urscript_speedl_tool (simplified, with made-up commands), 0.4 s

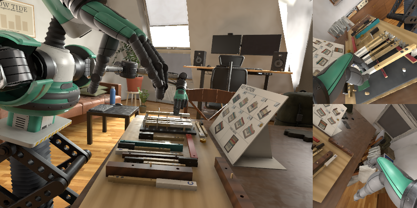R -50 48 354, 1 100 0, 100 -1 -6, 96, tips 15 -12 123, 21 106 124, 4 106 125, -13 107 122, -28 104 102. L 128 277 1148, -7 100 -4, 5 5 100, 7, tips 15 -36 124, 23 -58 126, 6 -58 125, -10 -43 56, -22 -42 50. Base. Camera 352, 1 20 98, 100 -5 0

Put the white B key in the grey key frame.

right: speedl(in_tool([0.000, 0.000, 0.000, 0.00, 0.00, 0.00]), a=5)
right: rq_move(0)
right: set_thumb([0.000, 0.000, 0.000])
right: set_index([0.000, 0.000, 0.000])
right: set_middle([0.000, 0.000, 0.000])
right: set_ring([0.000, 0.000, 0.000])
right: set_little([0.000, 0.000, 0.000])
left: speedl(in_tool([-0.002, 0.000, 0.023, 0.00, 0.00, 0.00]), a=5)
left: rq_move(255)
left: set_thumb([0.000, 0.000, 0.000])
left: set_index([0.000, 0.000, 0.000])
left: set_middle([0.000, 0.000, 0.000])
left: set_ring([0.000, 0.000, 0.000])
left: set_little([0.000, 0.000, 0.000])
set_base([0.000, 0.000, 0.000])
